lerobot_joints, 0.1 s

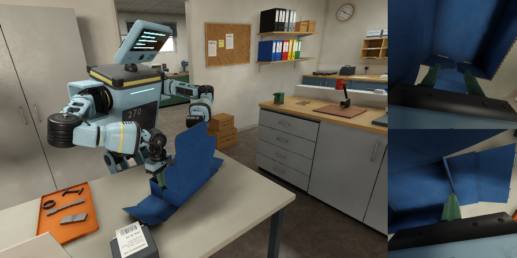R joints 102 49 -105 108 81 -74 61, 447 -246 91, 0 -1 -100, -2 -100 1, 0. L joints 100 11 -102 85 83 -76 -14, 472 2 88, 2 0 -100, -100 1 -2, 57. Torso joints 475. Base. Camera 989 -764 607, -53 77 -35, 83 55 -5
{"right_j1.pos": 102.4, "right_j2.pos": 49.2, "right_j3.pos": -104.5, "right_j4.pos": 107.7, "right_j5.pos": 81.0, "right_j6.pos": -73.9, "right_j7.pos": 61.1, "right_grip.pos": 0, "left_j1.pos": 100.2, "left_j2.pos": 10.7, "left_j3.pos": -101.6, "left_j4.pos": 85.2, "left_j5.pos": 82.9, "left_j6.pos": -76.1, "left_j7.pos": -14.5, "left_grip.pos": 52, "t1.pos": 475.4, "forward.pos": 0.0, "left.pos": 0.0, "turn_left.pos": 0.0}

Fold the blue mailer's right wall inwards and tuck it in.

{"right_j1.pos": 104.1, "right_j2.pos": 53.6, "right_j3.pos": -103.2, "right_j4.pos": 110.1, "right_j5.pos": 82.9, "right_j6.pos": -75.1, "right_j7.pos": 58.5, "right_grip.pos": 0, "left_j1.pos": 99.2, "left_j2.pos": 10.5, "left_j3.pos": -102.1, "left_j4.pos": 84.5, "left_j5.pos": 83.0, "left_j6.pos": -75.8, "left_j7.pos": -15.0, "left_grip.pos": 54, "t1.pos": 474.6, "forward.pos": -0.2, "left.pos": 0.0, "turn_left.pos": 0.0}
